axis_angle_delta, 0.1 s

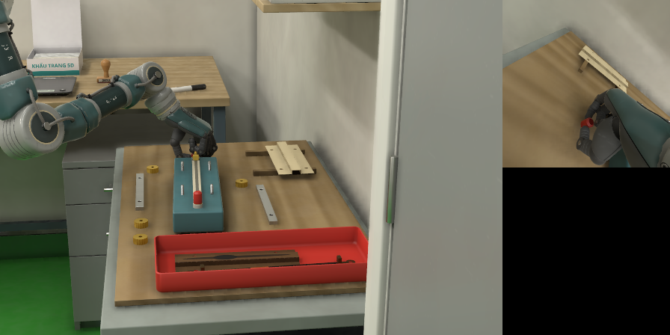R 485 14 19, 0 0 -100, 100 0 0, 3, tips 18 33 106, 19 59 108, 7 43 68, -10 40 60, -21 40 55. Base. Camera 415 -1785 623, 10 94 -32, 99 -11 0

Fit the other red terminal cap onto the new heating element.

position: 0.0 0.0 1.3; gripper: 0.1; thumb: 0.0 0.1 -0.1; index: 0.1 -0.3 -0.2; middle: 0.0 0.1 -0.2; ring: 0.0 0.1 -0.1; little: 0.0 0.0 -0.1
base: 0.0 0.0 0.0
